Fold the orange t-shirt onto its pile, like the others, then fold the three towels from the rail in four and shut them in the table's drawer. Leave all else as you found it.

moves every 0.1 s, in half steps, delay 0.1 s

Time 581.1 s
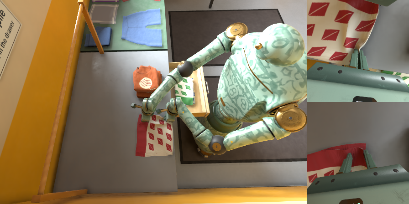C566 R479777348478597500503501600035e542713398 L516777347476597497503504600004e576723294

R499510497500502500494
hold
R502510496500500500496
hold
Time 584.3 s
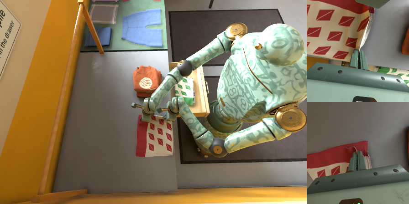C566 R479770345474597500503501600003e541712400 L516769346473596499503502600004e576721290

hold
hold
hold
R501500503 L501498503502500501500
R504500506 L500492504
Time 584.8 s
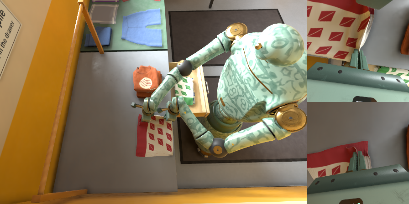C566 R479769345474597500503501600003e541712400 L516768346473596500503501600004e576720290

R505502509498500499500 L500486504
R505502509 L500484504499500502500
R504500511 L498482504
R505500509 L498480505
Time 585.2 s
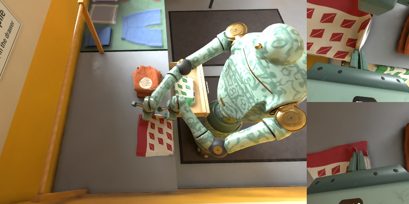C566 R480769347475597499503502600003e540714404 L516764347472596500503501600004e575719290

R505500509499500502500 L499480506
R504500511 L499482506501500503500
R504500511498500499500 L500482504
R505500509 L500484504
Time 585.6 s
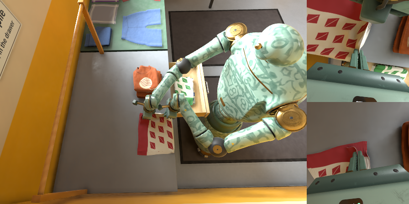C566 R481768349474597498503503600003e540716407 L515760348471596500503501600004e574717290

R503502508 L500486504
R503502508497500501511 L500490504499500502500
R504498506496500500500 L499494502
R506498507494500499522
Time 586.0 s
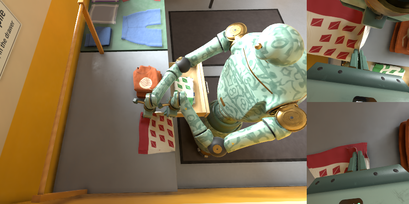C566 R482768351474596497503504600014e540717410 L515757349470595500503501600004e573716290

R503500508
R500502511497500501524
R499502513
R501502513
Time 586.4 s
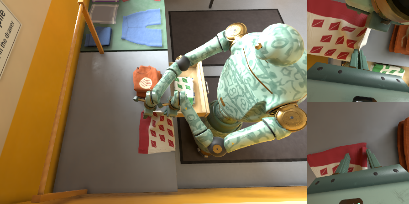C566 R482768353474596494503507600060e540719414 L515757348470595500503501600004e573716290

hold
hold
hold
hold
R504500502501502498500
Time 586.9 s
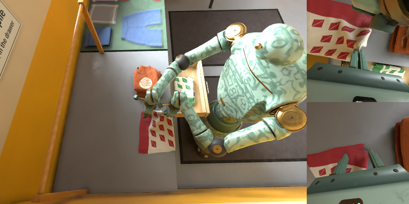C566 R482768354474596494503507600060e540719415 L515757348470595500503501600004e573716290

R508500501501504494503 L502502501499500502500
R513502501501506494500 L502502501498502504500
R513502501501506494500 L500502500498504504500
R514502502500506491500 L500502500498504504500
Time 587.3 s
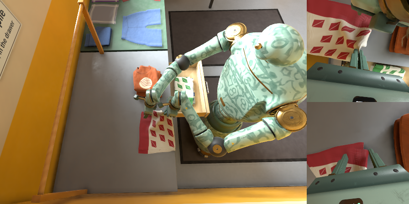C566 R484768354477597495507506600063e540719415 L515757348469595499504502600004e573716290

R515502500500508491500 L502502501500502504500
R517502501500510489500 L502502501500502504500
R517502501500508489503 L502502501498504504500
R517506501502508490500 L500502500498504505500
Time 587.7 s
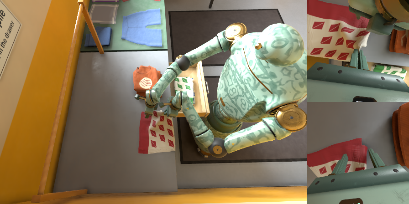C566 R488767354485599496514506599066e540719414 L515757349466594499506503600004e574716290

R517512501502508490500 L500502500498504505500
R515518500502508490500 L501502498498504505500
R513526501502506490500
R508528501501504494500 L502502501500502504500
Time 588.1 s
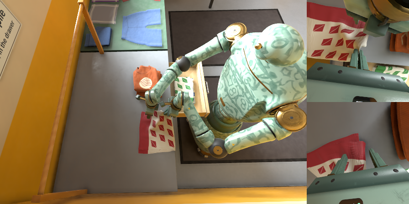C566 R491770355491600498520503598066e541719412 L515757348462593499509505600004e574717289

R504526500499502497500 L501500503500504504500
R503522499 L502500501498504504500
R503520499
R500514500 L500502500
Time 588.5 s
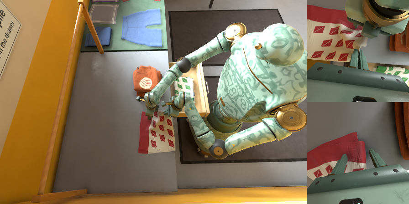C566 R492775355493600498521503598066e542721411 L515757348460592499511506599004e575717288

R500506500
hold
hold
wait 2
R501504498500500500494
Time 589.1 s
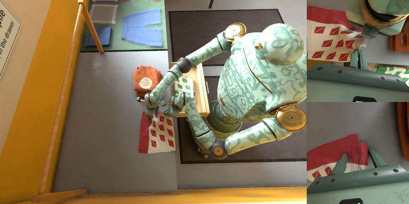C566 R492776355493600498521503598066e542721411 L515757348460592499511506599004e575717288

R502504496500500500487
R502502495
R502502495500500500492
R502502495
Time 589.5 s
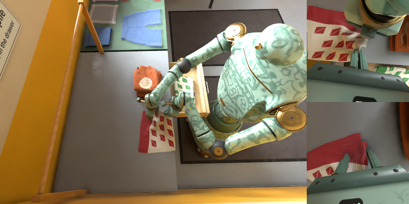C566 R492777354494600498521503598045e542721410 L515757348460592499511506599004e575717288

R502502495500500500493
R502502495
R502502495500500500493
R502502495
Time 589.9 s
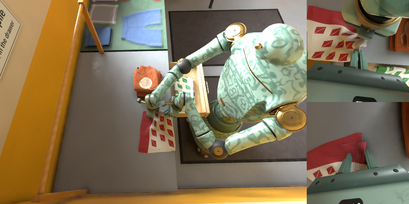C566 R492777353494600498521503598031e542721409 L515757348460592499511506599004e575717288

R502502495499500502493
R502502495
R502502495500500500493
R503502493
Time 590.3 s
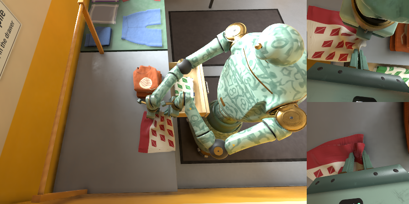C566 R493777351493600498521503598017e542721408 L515757348460592499511506599004e575717288

R502502495500500500494
R502502495
R504502495500500500493
R503502493500500500493
